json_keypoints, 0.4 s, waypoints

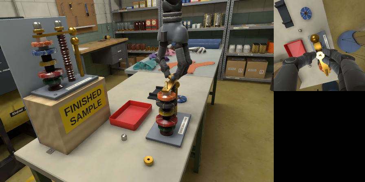R 495 -565 1102, 0 -1 -100, -72 70 0, 17, tips 0 -20 177, 15 18 177, -15 19 178. Base. Camera 560 31 1306, 11 -91 -41, -99 -8 -8
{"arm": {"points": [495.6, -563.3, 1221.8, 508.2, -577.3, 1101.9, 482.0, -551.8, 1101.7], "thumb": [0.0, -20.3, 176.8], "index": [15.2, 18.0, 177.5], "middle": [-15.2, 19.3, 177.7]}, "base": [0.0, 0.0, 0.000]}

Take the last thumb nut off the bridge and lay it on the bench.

{"arm": {"points": [496.2, -561.5, 1223.2, 506.6, -562.1, 1103.2, 485.2, -562.2, 1103.3], "thumb": [0.0, -5.0, 170.8], "index": [15.2, 8.9, 173.9], "middle": [-15.2, 8.9, 174.0]}}
